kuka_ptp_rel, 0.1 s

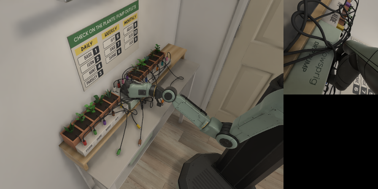R joints 67 11 101 30 -29 -105, 374 -635 176, 0 -99 -17, 99 -3 15, 0, tips 20 42 129, 25 67 131, 8 54 75, -13 52 67. Torso joints 580. Base. Camera 733 48 884, -39 -57 -72, -83 56 0

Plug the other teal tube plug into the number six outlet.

PTP_REL {A1 0.04, A2 -0.08, A3 -0.30, A4 0.60, A5 0.48, A6 -0.39}
GRIP(0.4)
